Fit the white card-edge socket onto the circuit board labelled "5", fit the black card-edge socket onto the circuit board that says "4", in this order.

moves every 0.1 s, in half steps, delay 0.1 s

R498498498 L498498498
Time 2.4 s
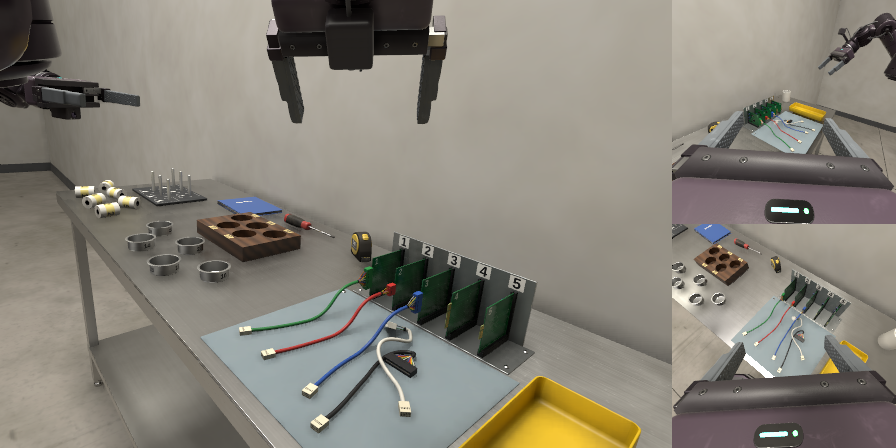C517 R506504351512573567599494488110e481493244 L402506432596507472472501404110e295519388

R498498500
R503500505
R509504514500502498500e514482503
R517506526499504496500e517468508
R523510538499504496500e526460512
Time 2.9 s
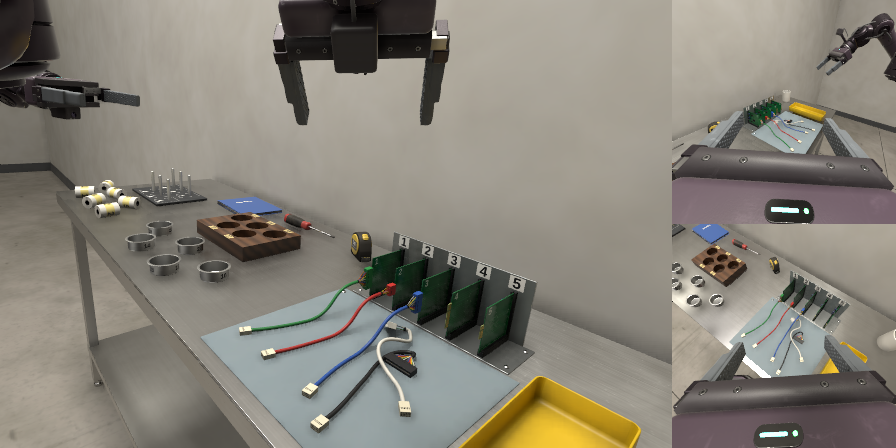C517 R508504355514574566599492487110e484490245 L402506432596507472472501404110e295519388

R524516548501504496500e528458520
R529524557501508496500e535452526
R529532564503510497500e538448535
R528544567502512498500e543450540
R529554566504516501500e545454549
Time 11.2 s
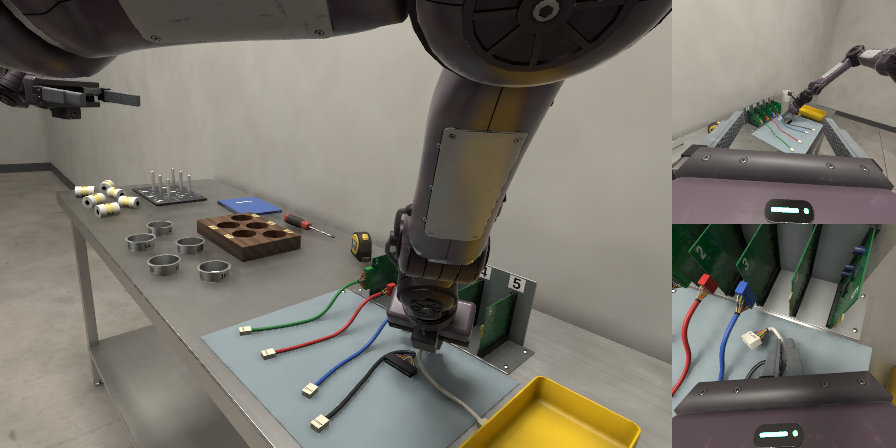C517 R544590389525576560593500463005e518483293 L402506433596507472472501404110e295519388

R521504488493474503500
R519506488494476501500
R517506489496476501500
R514504491496480501500
R510502492496488499500
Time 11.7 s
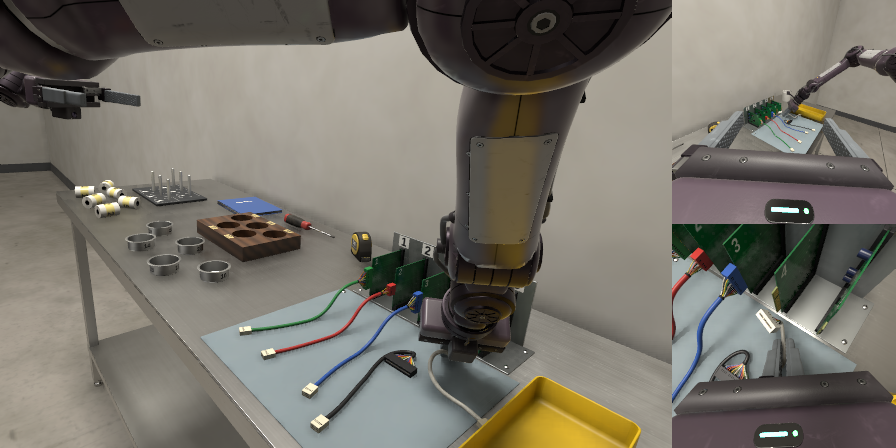C517 R550592386507580559599500488005e518485295 L402506433596507472472501404110e295519388

R503500495498492500500
R501498496
hold
hold
hold
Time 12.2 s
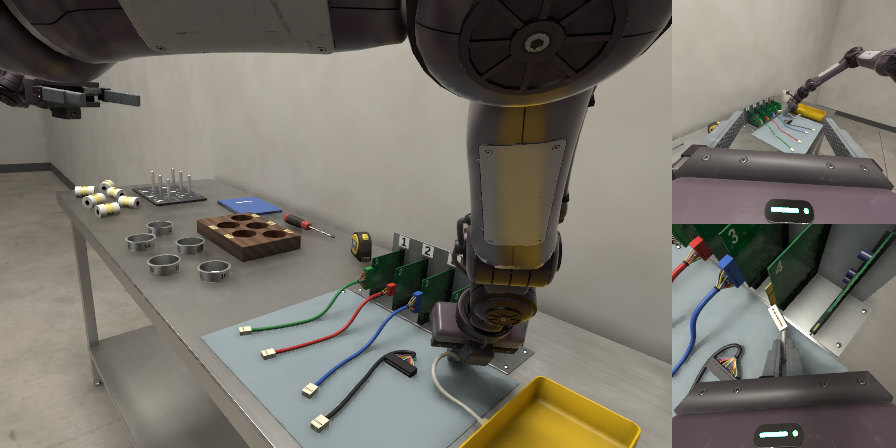C517 R551592385504581558600500493005e518485295 L402506432596507472472501404110e295519388

hold
hold
R495492495500500500490 L501498496502502500460
R491484492 L506496493503504503460
R489474485 L515494489505506505460
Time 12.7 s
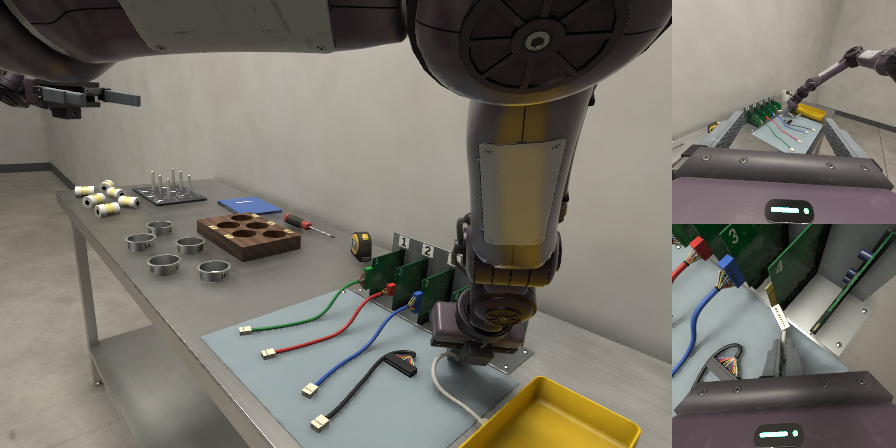C517 R551591385504581558600500493005e518484294 L403506432595508471471501404110e296518389

R486462481 L522494484507508506500
R478452477502496498500 L527492479510510508460
R473444476503490497500e486458470 L531492478512512511460
R468442477505484495500e483462466 L533490479512512511469
R465440482508478493500e482460471 L533490479512512511500
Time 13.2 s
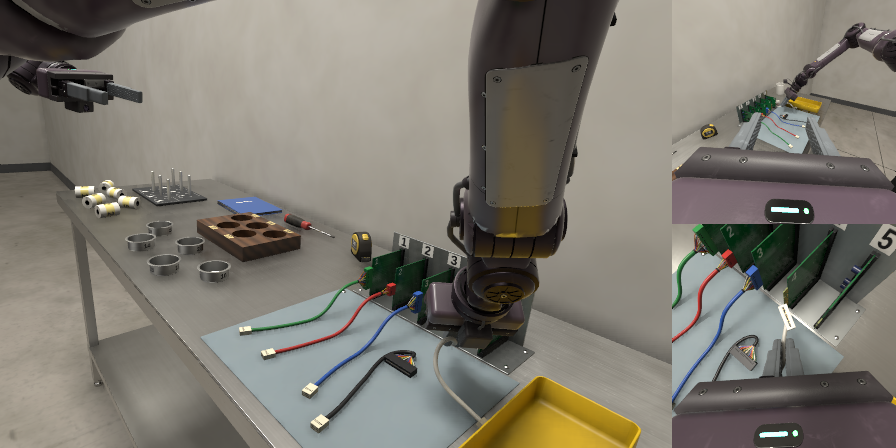C517 R546579379503580560600498498005e514472286 L410504428591518464462507408047e302512395

R463438484508472491500 L533490479512512511500
R460436485510468490500 L533490480512512511500e529452527
R460436487510468490500 L533490480512512511500e529448525
R460436485510468490500 L531490480512512511500e534448524
R458436485512468490500 L531492478512514511500e537446520
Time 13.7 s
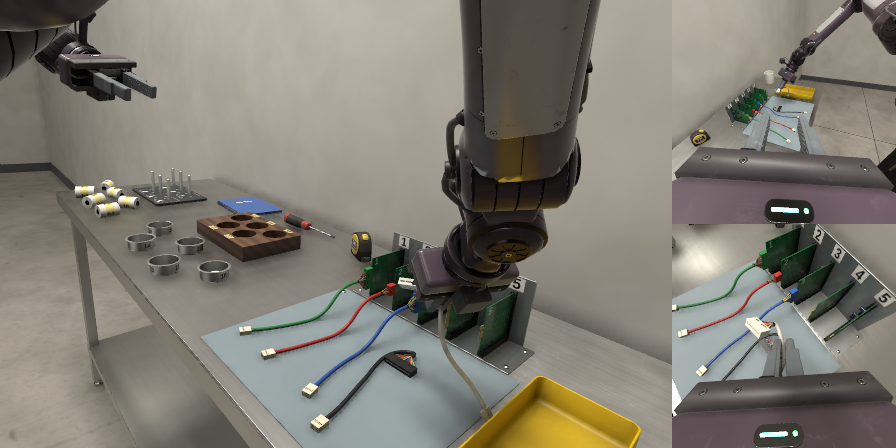C517 R536562375492575566596488525005e507459279 L421502423584532456450512414038e311499402

R458438485510468490500 L533490479512512511500e539448519
R457438491510468490500 L533490479512512511500e542448513
R454442496510466490500 L533490480512512511500e542442513
R450448506510466490500 L531490480512512509500e543446509
R446454515510468492500e492488498 L531490480512512509500e546444506
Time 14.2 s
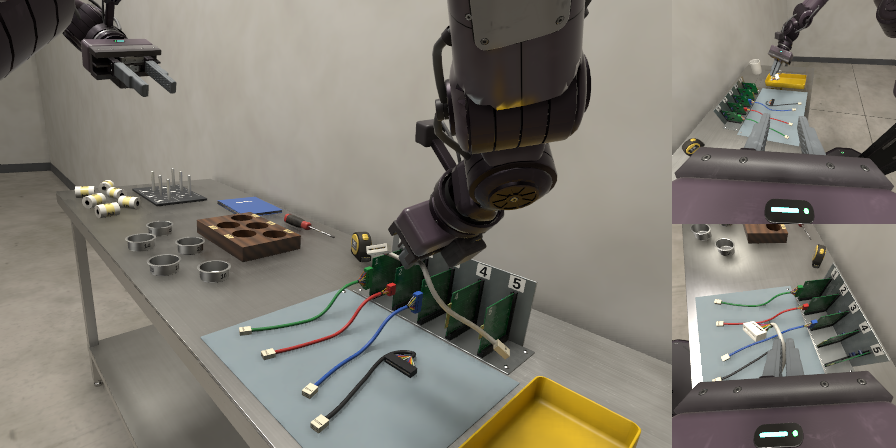C517 R524546373478569569582475551005e500450274 L431500418574546450438516423038e321485406

R442462524510468490500 L532492482512512511500e551440501
R438464532510468490500 L533492480512512511500e554442497
R438462534510468490500 L531488480512512511500e555436491
R436466533510468490500 L531490480512512511500e556438487
R436466533510468490500 L531490480512512509500
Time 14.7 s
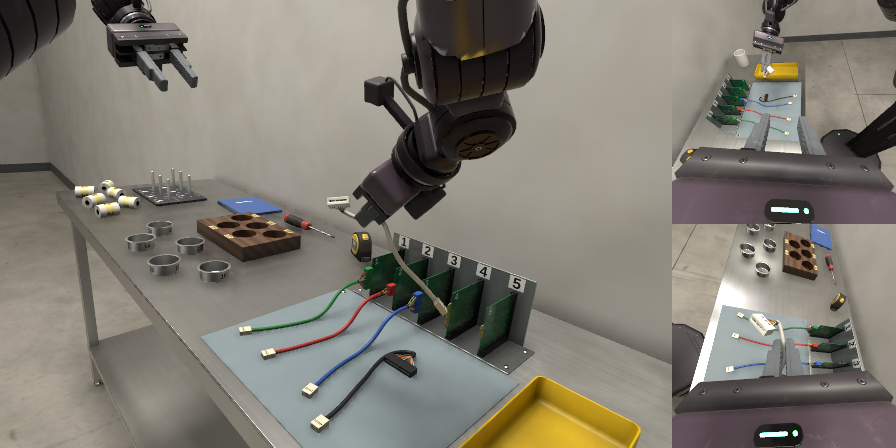C517 R508536382464566566559462571005e499448275 L440497413562559448428517433038e335468405

R438464534510468490500 L531488480512512511500
R438466534510468490500 L530490482512512511500
R438466534510468490500 L533490480512514511500e569446466
R436466533510468490500 L533490480510514510500
R436466533512468490500 L531490480512512511500
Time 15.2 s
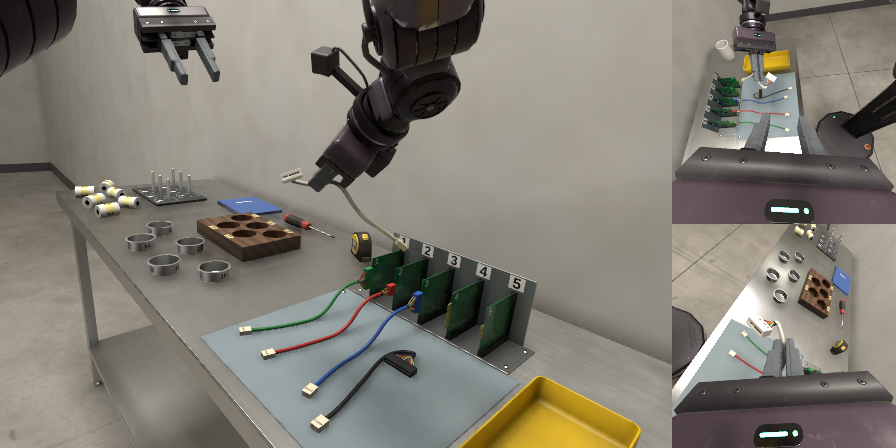C517 R491527392450564559531450581005e502448281 L450495408549570448418516445038e353453396

R438466532512470490500 L529494480512510509500
R440466532510470490500 L527498479511510506500e553478462
R445470527508472490500 L525508479507508506500e539488472
R452474522508478491500 L523518476505506505500e530500484
R466482515507484495500 L518526475503504503500
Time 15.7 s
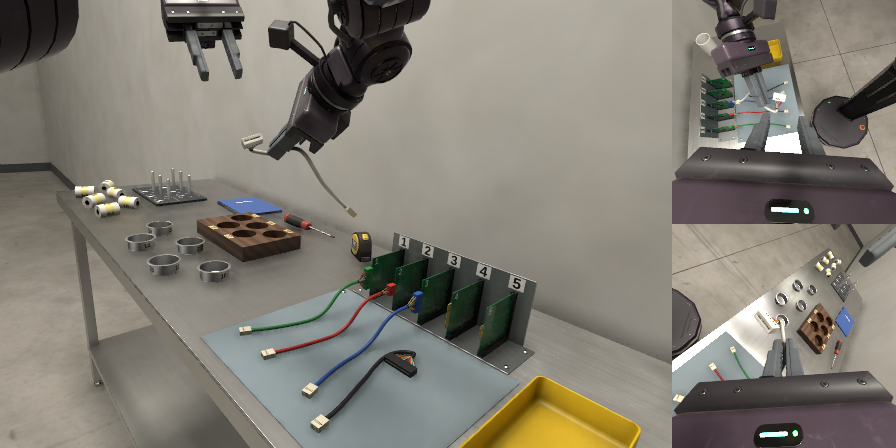C517 R475518401441564549502440580005e506449290 L459495403538578451412514454038e365448388

R480488508504490499500 L513528476
R489494502 L510522482
R494496499500498498500 L505514487
R497498497
hold
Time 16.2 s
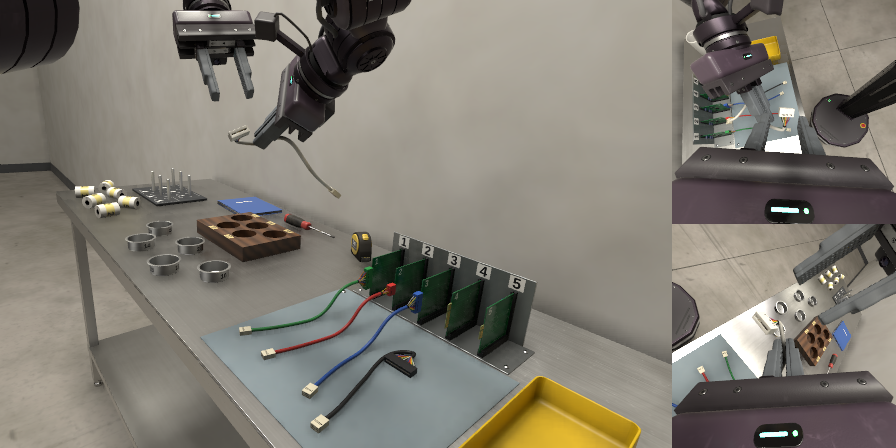C517 R471516403439564547496438579005e507449292 L463501399536579451411513456038e366450389

hold
L497500497
hold
hold
L497502495504498499500
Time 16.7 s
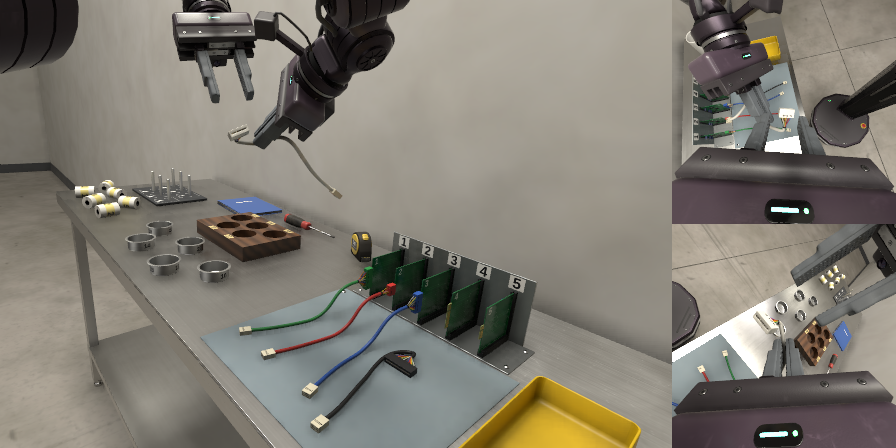C517 R471516403439564547496438579005e507449292 L463502399536579451411513456038e366450389

L498506491509496498500
L499510487515494497500
L499514484519490496500
L500518482526488493500
L502520480530488492500
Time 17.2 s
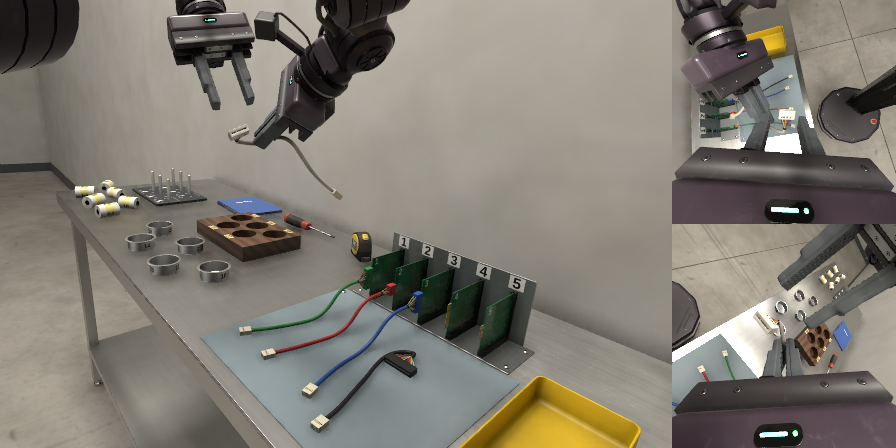C517 R471516403439564547496438579005e507449292 L464504397540583462414520453038e361450392

L504520480528488494500
L506522481524490495500
L509522486515492495500
L508520490509496496500
L505516495504498499500
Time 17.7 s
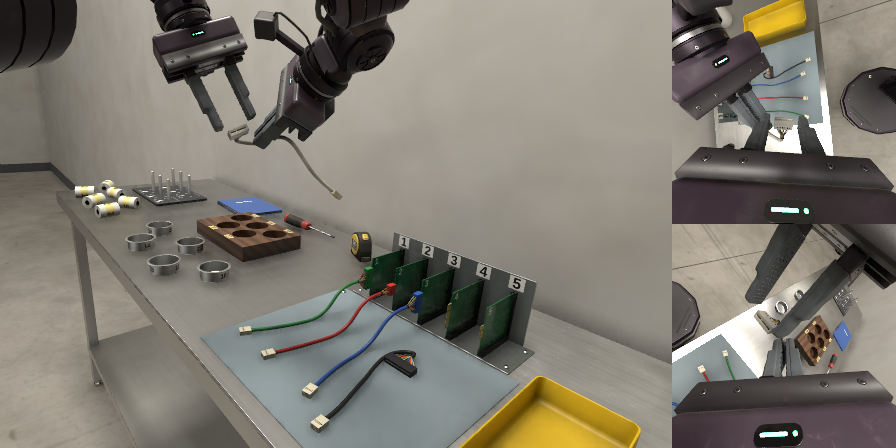C517 R471516403439564547496438579005e507449292 L466511392548587487421537451038e356451394

L502510498
L499504496
hold
L497498497
L496498499500500500462
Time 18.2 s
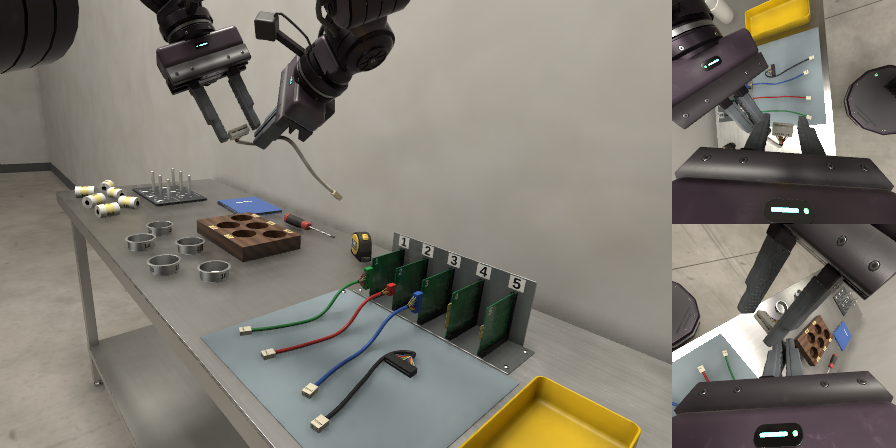C517 R471516403439564547496438579005e507449292 L467513392548587488421537451038e357451394

hold
hold
hold
hold
hold
hold
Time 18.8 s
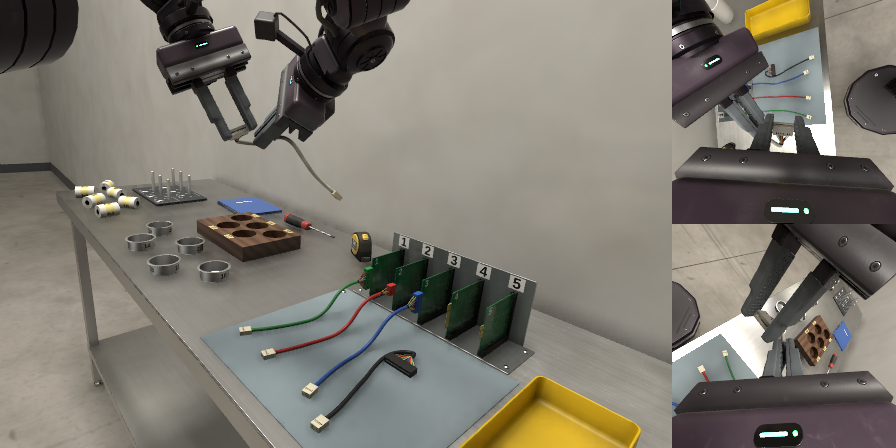C517 R471516403439564547496438579005e507449292 L467513392548587488421537451027e357451394

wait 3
L495498495
hold
L495498497
hold
hold
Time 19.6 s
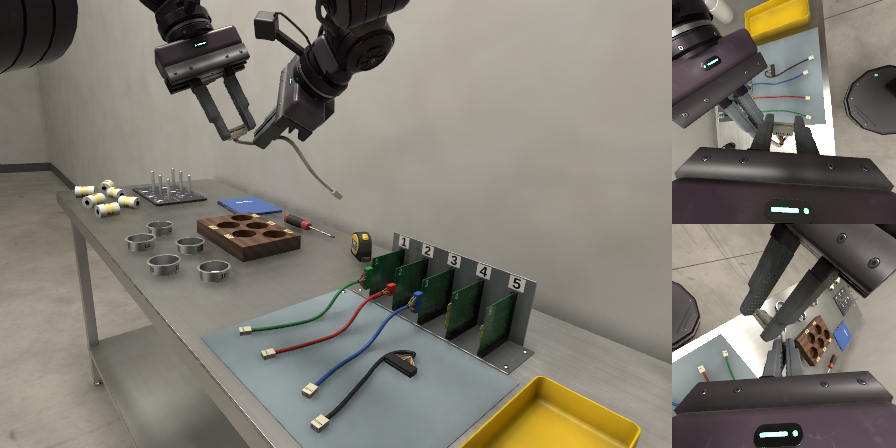C517 R471516403439564547496438579005e507449292 L467513391548587488421537451027e356451394

hold
hold
hold
R498498498500500500515
hold
hold
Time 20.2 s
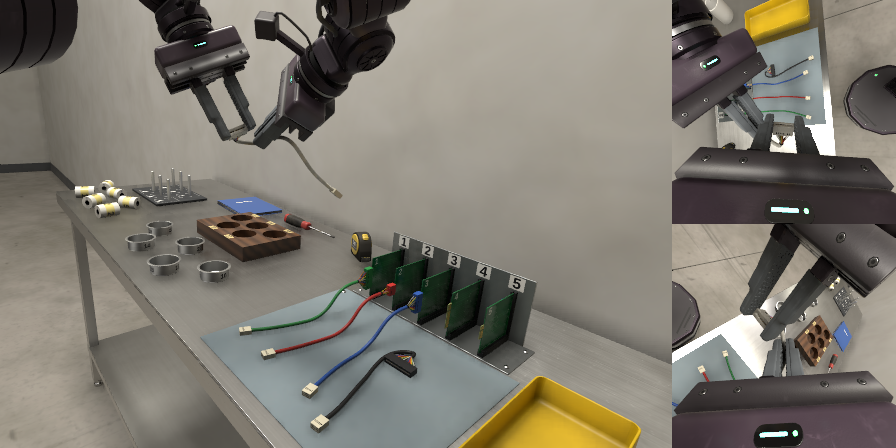C517 R471516403438564546496438579005e507449292 L467513391548587488421537451027e356451394

hold
hold
hold
hold
hold
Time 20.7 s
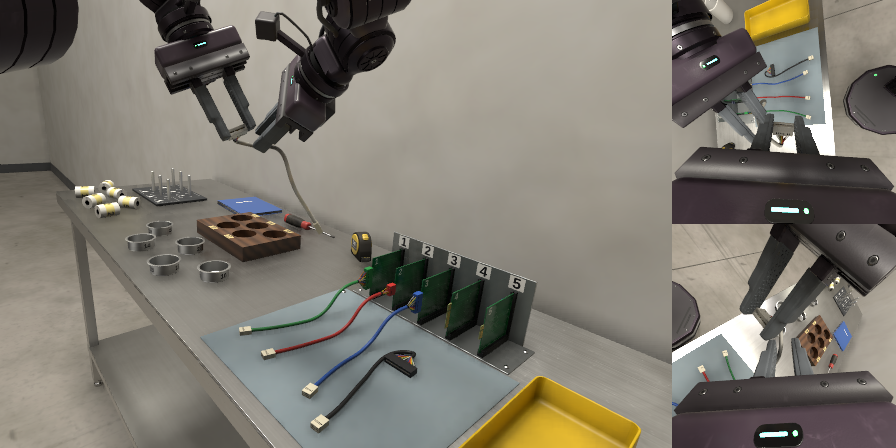C517 R471516403439564546496438579020e507449292 L467513391548587488421537451027e356451394

hold
R501492494
R509486488
R516478481500502500500
R521474480498504502500 L497498497498498500500
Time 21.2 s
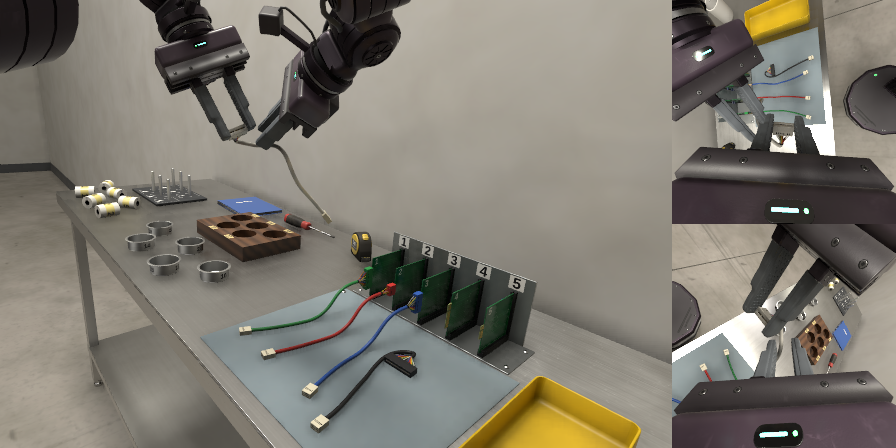C517 R474514401439564547496438579020e506448289 L467513392548587488421537451027e356451394

R521476480495506503500 L498498500494494499500
R518480483492508507500 L500500502490488500500
R508490490490512510500 L501502504485482501500
R503498497489514512500 L503502505481478502500
R498502498487516512500 L503502507477476501500
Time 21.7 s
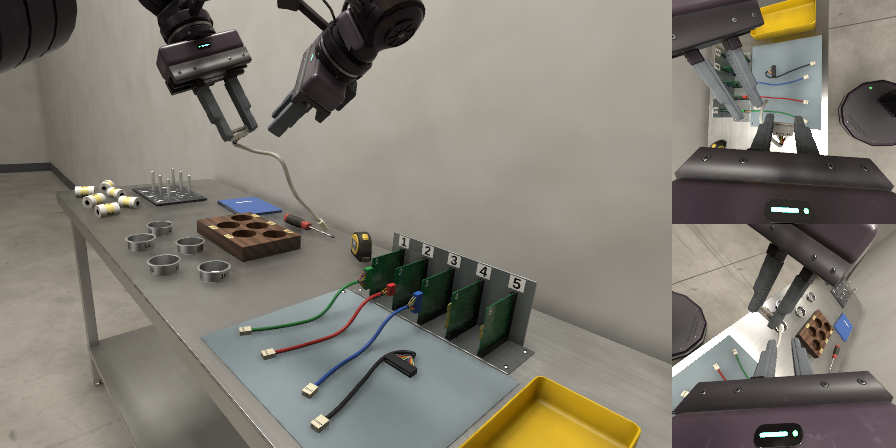C517 R478510398439563548507444583020e504448285 L467514392549586485427531439027e356453395

R497504497487518514500 L501502504477474501500
R497504497487518514500 L501502506477472501500
R497502497487518514500 L503502505477472501500
R498502498487518514500 L503502505477474501500
R498504498487516512500 L503500507477474501500
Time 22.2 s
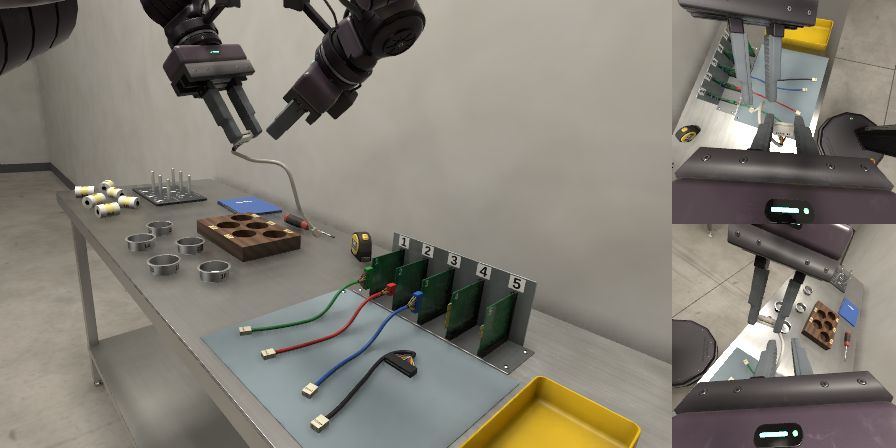C517 R478511398439561550530459586020e506452283 L469515395553582479448512416027e356461399

R498504500487516512500 L503502507477474501500
R496504499487518514500 L501504506475472501500
R497504497487518514500 L501502506475472501500
R497502497487518514500 L501504506477474501500
R497502497487518514500 L501504506477474501500
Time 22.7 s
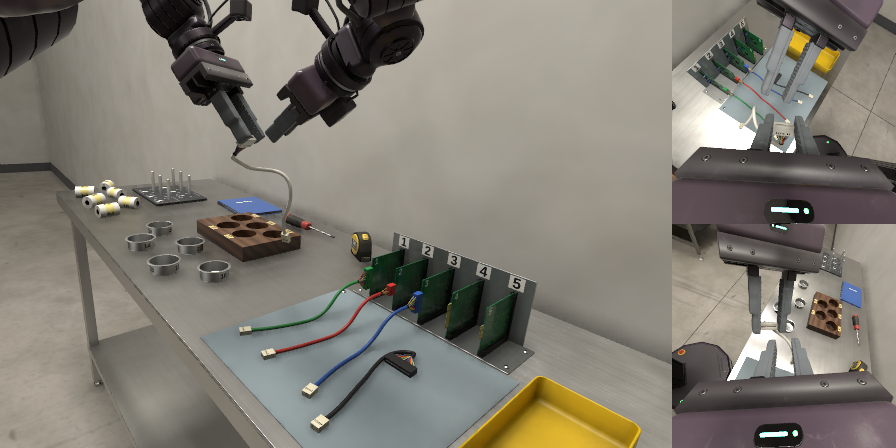C517 R478513398440560553549475584020e506455282 L470516397558578474472490405027e355468402

R497502497487516512500 L501504506477474501500
R498504498485516511500 L503502507477474501500
R498504500485518513500 L503502507477474501500
R498502500487518514500 L501504506477474501500
R497502497487518514500 L501504506477472501500
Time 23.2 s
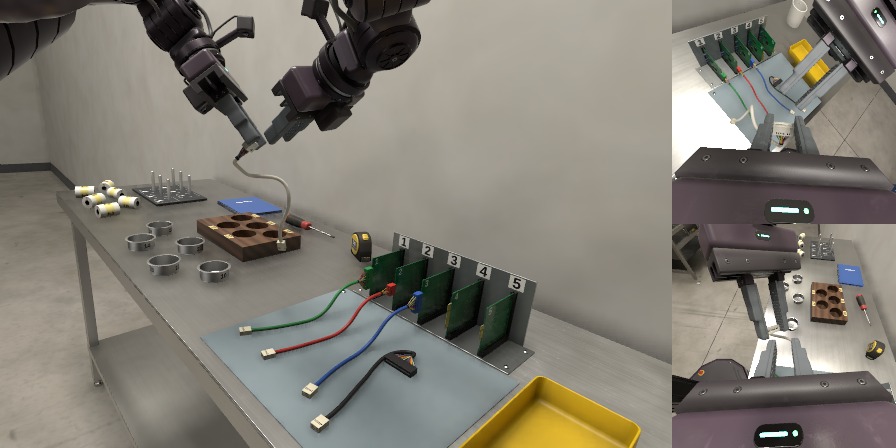C517 R479514398441560555565494576020e507457281 L472517400563573473497468405027e353475404

R497504497487518514500 L501504506477472501500
R497504497487518512500 L501502506475474501500
R497502497487516512500 L501504506475474501500
R497502497487516514500 L499506506477474501500
R498502500487518514500 L499506506477474501500
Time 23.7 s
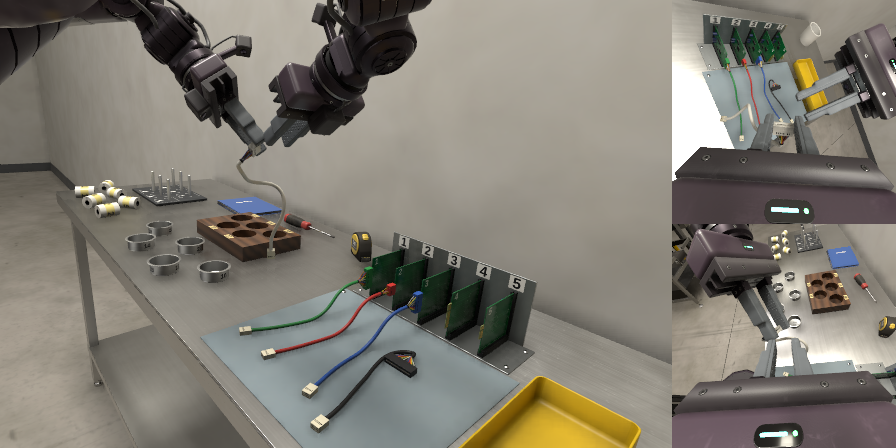C517 R478516398443559557576512564020e507459280 L473519402569568474521447418027e351483405

R498502500487518514500 L501504506477474501500
R497502497487518512500 L499504506477474501500
R497504497487518512500 L499504506477472501500
R497504497487516514500 L499504506477472501500
R496502499487516514500 L501504506477474501500
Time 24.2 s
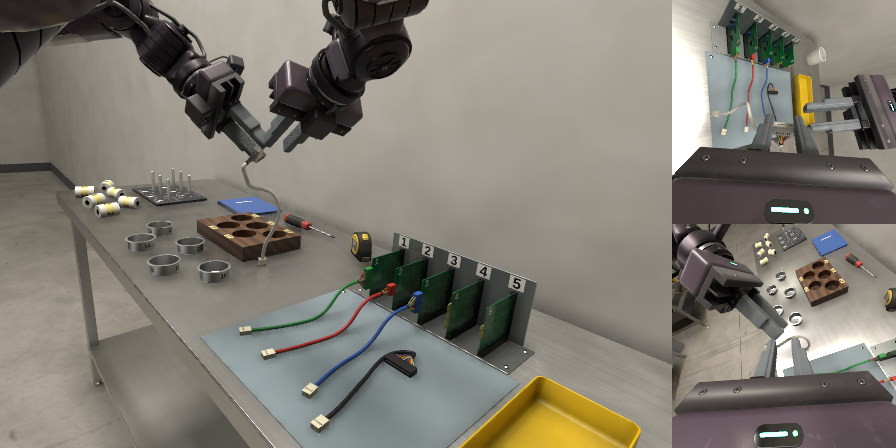C517 R478517398445560559583530547020e508460279 L473521404575563478541431441027e349491406

R498502500487518514500 L499506504475474503500
R498502498487518514500 L499506504475474501500
R497502497487518512500 L499506504477474501500
R496502499487518512500 L499506506477474501500
R496502499487516514500 L497504505477472501500
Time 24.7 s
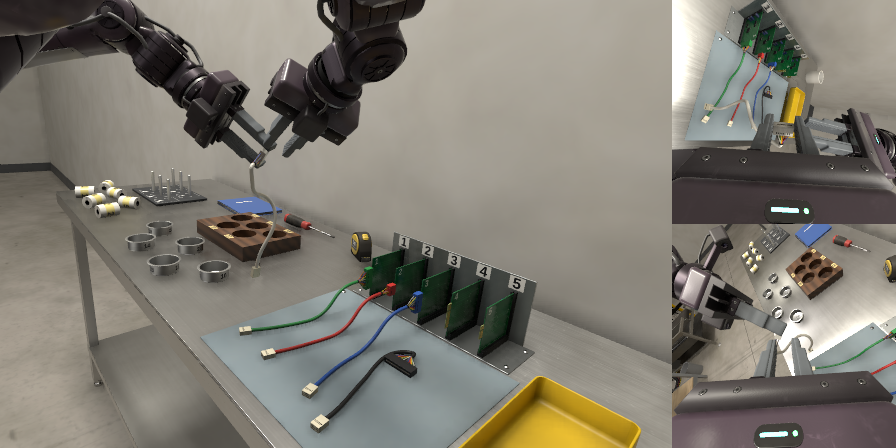C517 R478518398448561560585545528020e508462278 L474523406578560483554421470027e348498405

R496504499487516514500 L497506503477472501500
R496504499487518512500 L499506504477474501500
R496504501487516512500 L499506504477476501500
R493506505490512508500 L500504502479478502500
R490510508494508507500 L499502504484480501500
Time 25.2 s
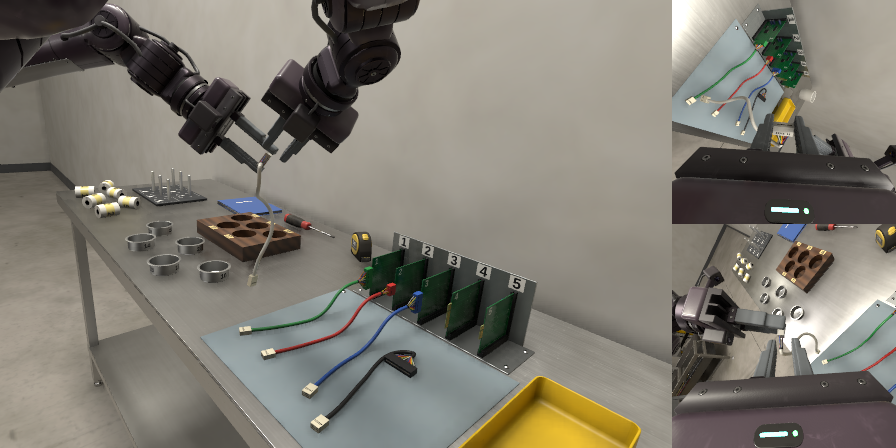C517 R478520399450562560582557509020e509463279 L474525408581558490559419503027e347504404

R489508506497504503500 L498502502489486502500
R491506504 L498502502494492501500
hold
R496500499500500500500 L497498497
L497498497500500500500
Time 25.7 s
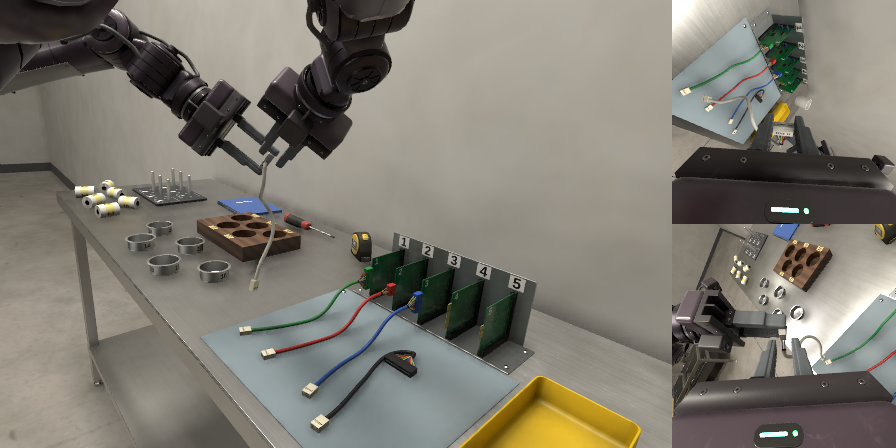C517 R476522401450562561581559506020e511465281 L474525409581558493559420511027e347505404

hold
hold
hold
R494498499
R491502502
R488506508502500498500
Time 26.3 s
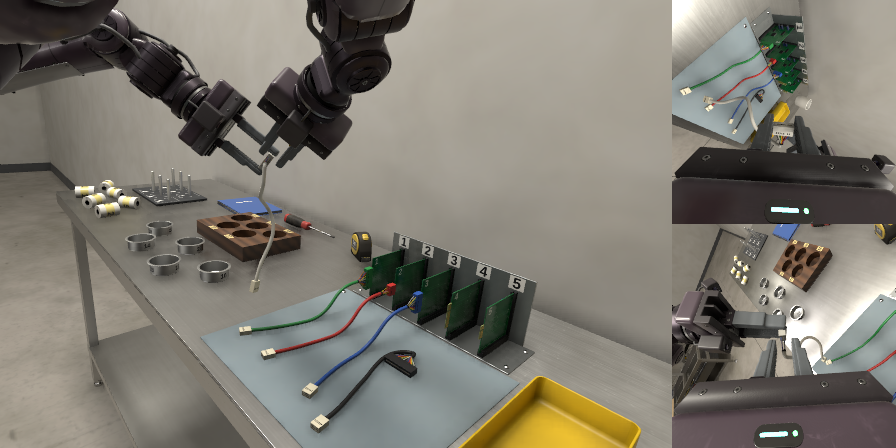C517 R476522401450562561581559506020e511465282 L474526409581558493559420512027e347505404

R487510512504500499500
R485512513
R485512513
R488508508
R493504505
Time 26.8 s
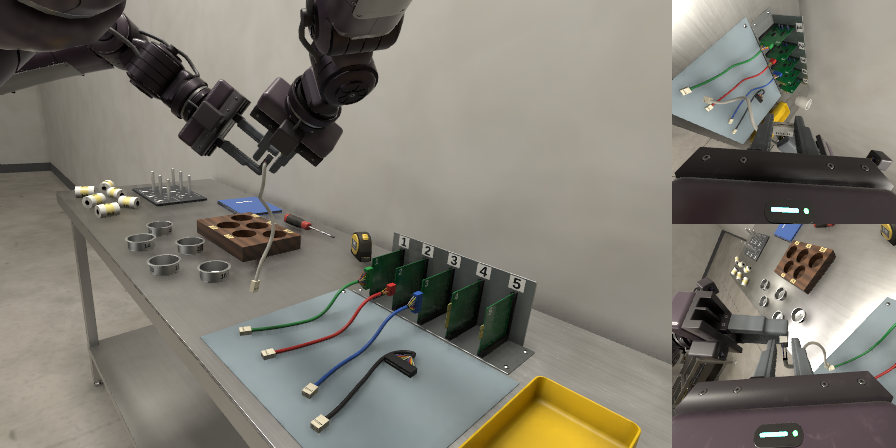C517 R473525405450561561581559508020e513469285 L475526409581558493559420512027e347505404

R494502501
hold
hold
R498498498500500500480
hold
hold
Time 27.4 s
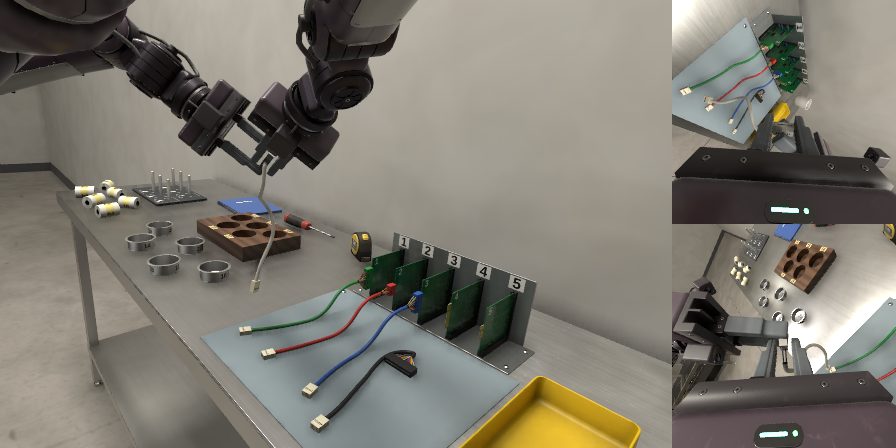C517 R472526406450561561581559508020e514470287 L474526409581558493559420512027e347505404

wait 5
L497498497500500500513
hold
hold
hold
hold
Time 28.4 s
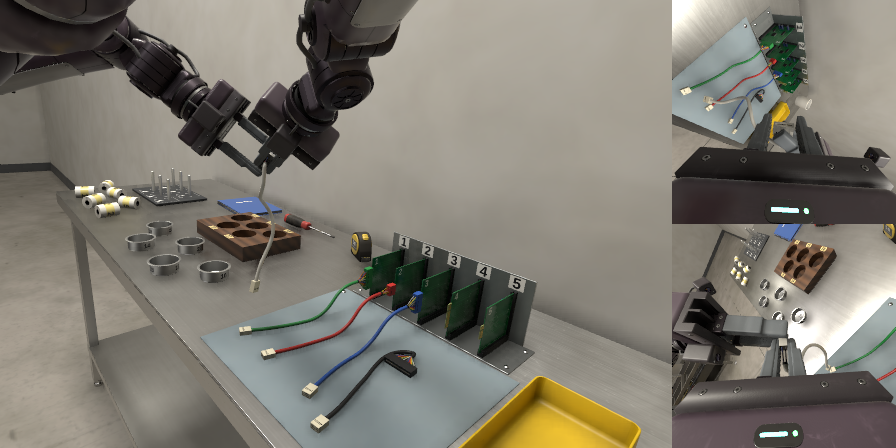C517 R472526406450561561581559508009e514470287 L474526408581559493559420512040e347505404

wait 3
L494496499
L492494498
L484488499
R499498496500500498500 L473480500
R506500489501504496500 L461474502
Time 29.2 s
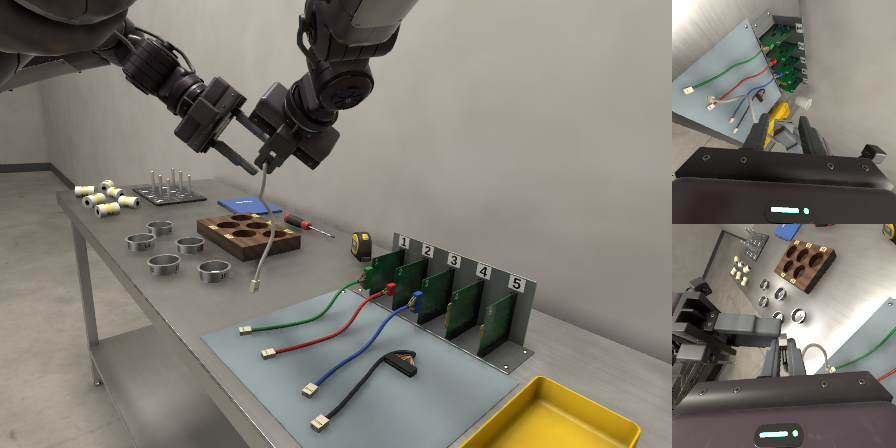C517 R473526406450561562581558508009e514469286 L471523409581559493559420512040e345505404

R519504479499510494500 L448472505
R533508468496516489500 L438474505
R548512457495522485500 L433476506
R558518449494526482500 L431482508
R565520444494528480500 L428486509
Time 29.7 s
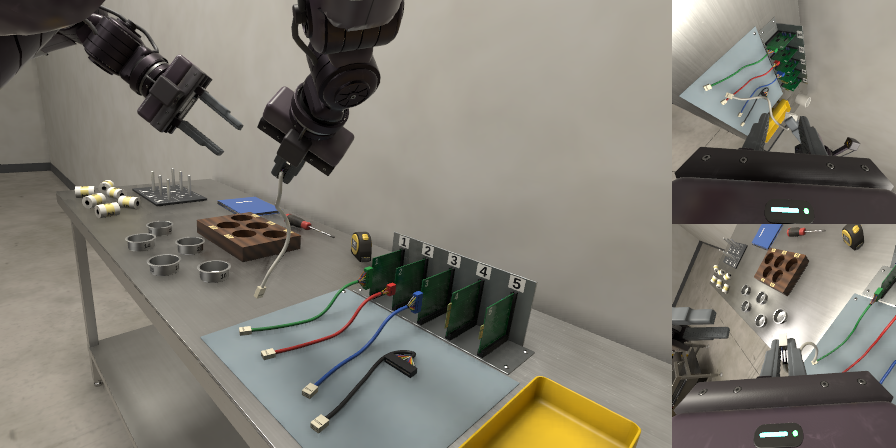C517 R484529396469568566587549491009e506459276 L455517411581558493559420512040e331504405

R568518443494528480500 L428486511
R568518443494530480500 L428488511
R566518443492530480500 L435488508
R566518441492530480500 L443488508
R568518441494530480500 L456492505
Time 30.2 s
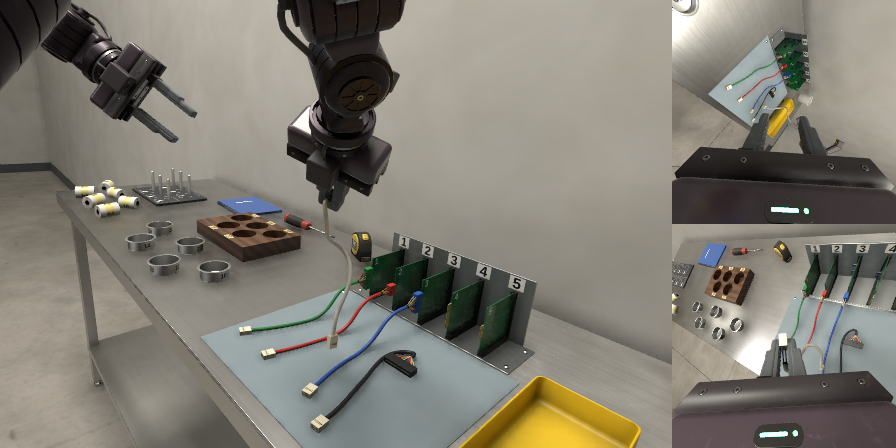C517 R501534382498575566588532466009e495451268 L438514414581558493559420512040e318505403

R568518439494530480500e476498477 L471494502
R566518439492530480500e486516472 L484496501
R568516439492530478500e490524469
R566516441492528480500e494518480
R563518444494528480500
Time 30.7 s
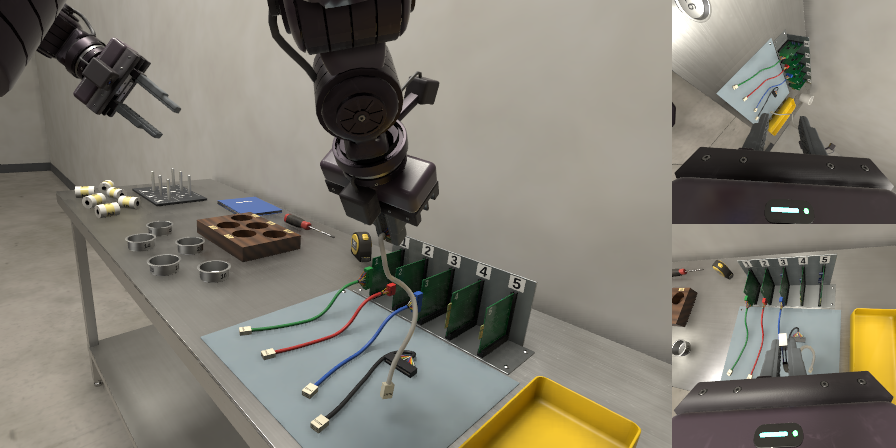C517 R523540364534576556578511438009e487452259 L433513415581559493559420512040e313504402

R561524456496526483500
R553534474495520487500 L496500499
R545548499496512491500
R542558525499506496500
R537568539500504498500e573540561
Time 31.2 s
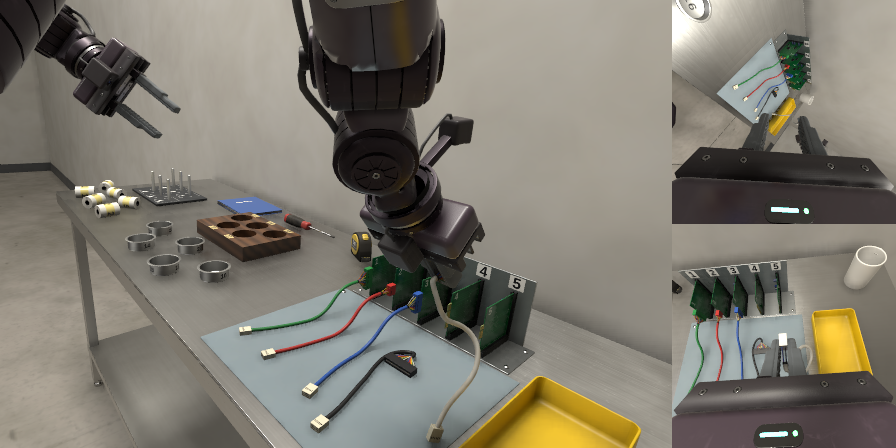C517 R538552361550573547568501426009e497456266 L433513415581559493559420512040e313504402

R532572544500502498500
R529570545
R529568547
R529564545
R528556541
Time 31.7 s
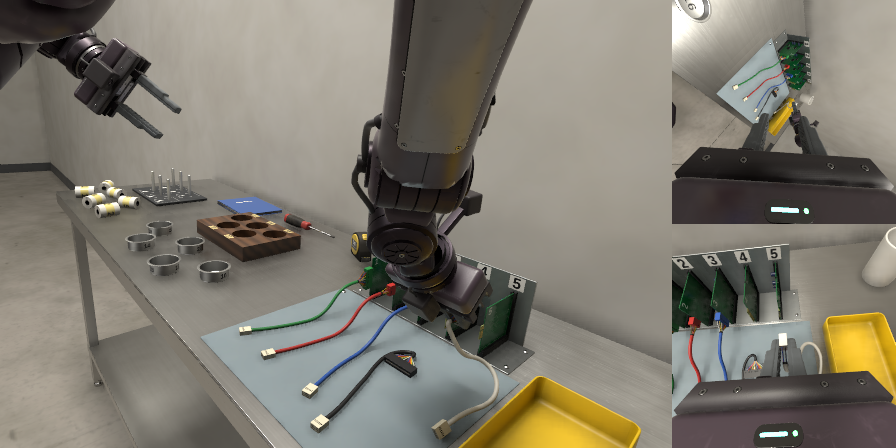C517 R548572374551573546567500426009e513471282 L433513415581559493559420512040e312504402

R527546536
R526534530
R523524525
R521518519
R515512514
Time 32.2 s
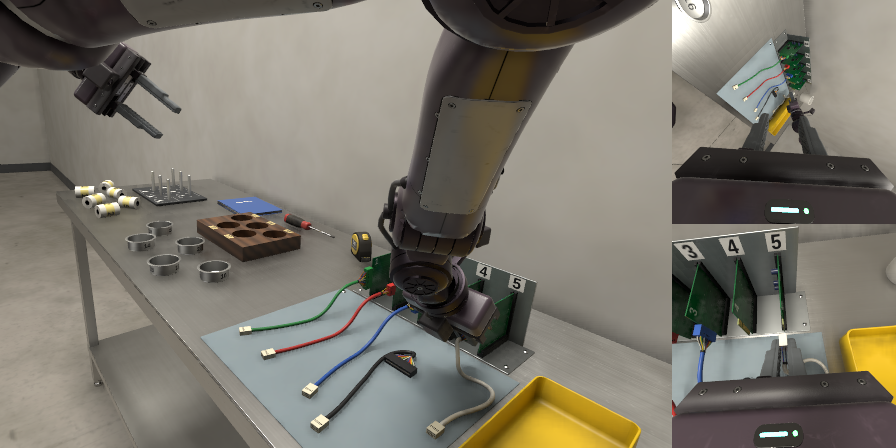C517 R555582382551573546567500426009e517481291 L433513415581559493559420512040e312504402

R510508508
R503504503
R500500498
hold
hold
R500500498498500500500
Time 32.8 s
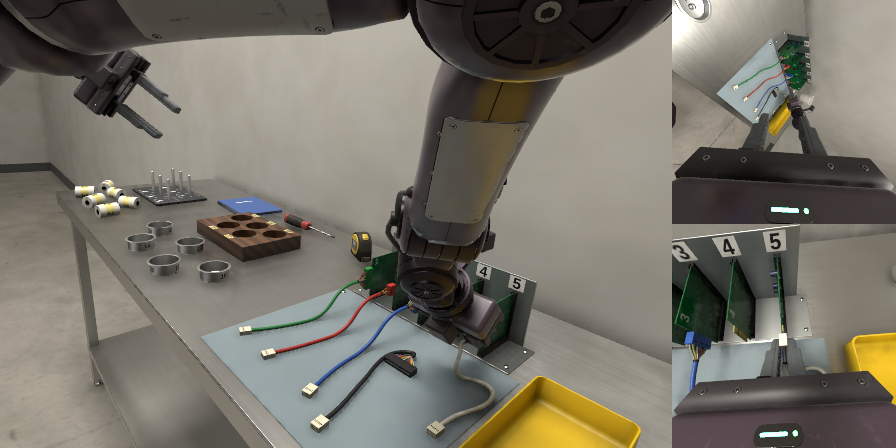C517 R557584384551573546567500426009e518483292 L433513415581559493559420512040e312504402

R502500498
R504500501498502498500
R505498503
R505498505
R509500506
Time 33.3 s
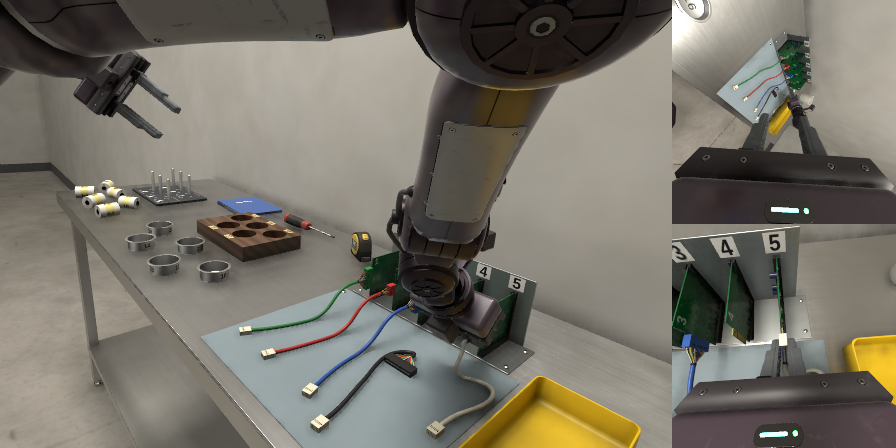C517 R558584384552573545566499425009e518483293 L433513415581559493559420512040e312504402

R512498509502500498500
R516500512
R518500512503500497500
R518498512
R516498512
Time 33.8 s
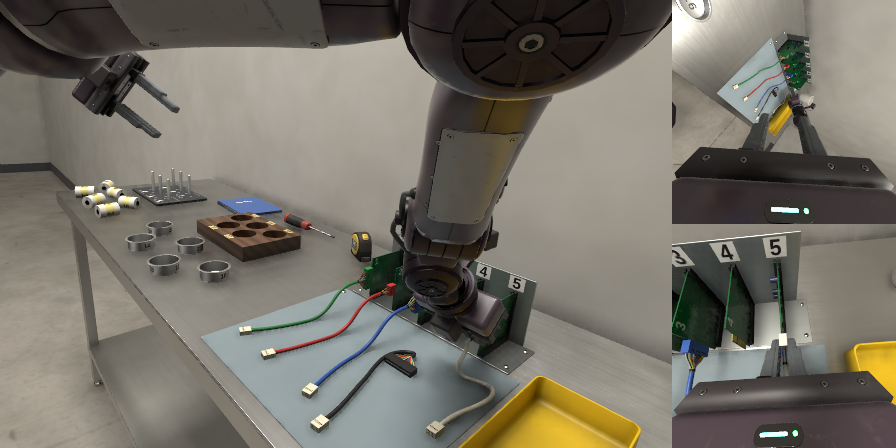C517 R559584386552573545567499426009e518485294 L432513415581558493559420512040e313504402

hold
hold
R511498506
R506498501502502498500
R501498496
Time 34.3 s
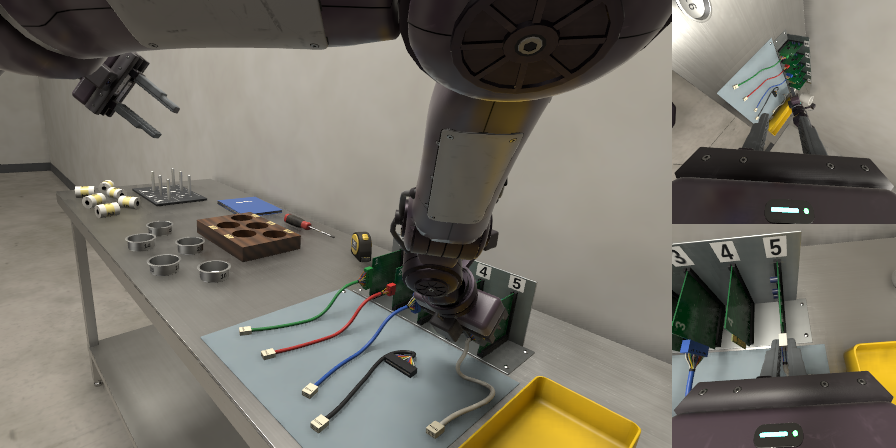C517 R559584386552573545566499425009e518485294 L432513415581559493559420512040e313504402

R497498495500500500500
R495498495
hold
L495498497
hold
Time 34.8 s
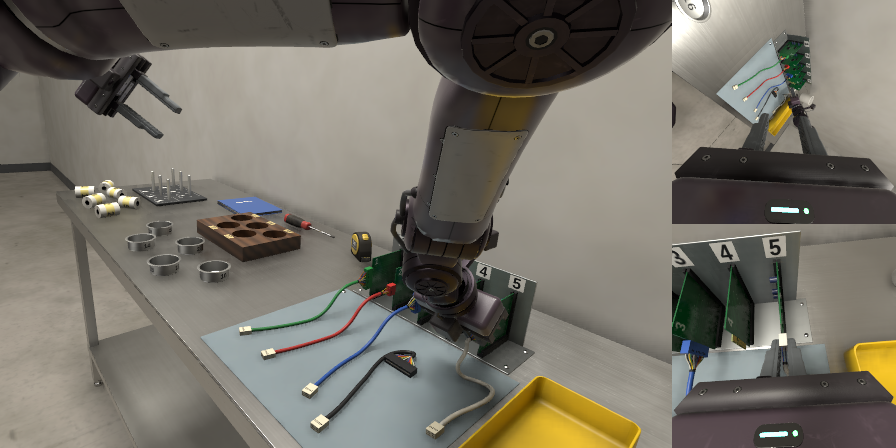C517 R559584386552573545566499425009e518484294 L433513415581559493559420512040e312504402

R497496497 L497498497
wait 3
R497496497500500500515
R497498495
hold
R497498493
hold
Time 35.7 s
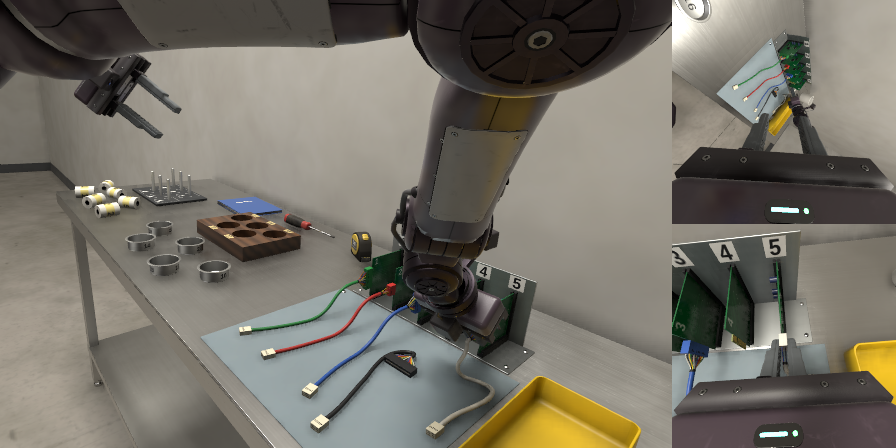C517 R559584385552573545566499425023e518484293 L433513415581559492559420512040e312504402

hold
hold
hold
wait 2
R498494500
R493486496
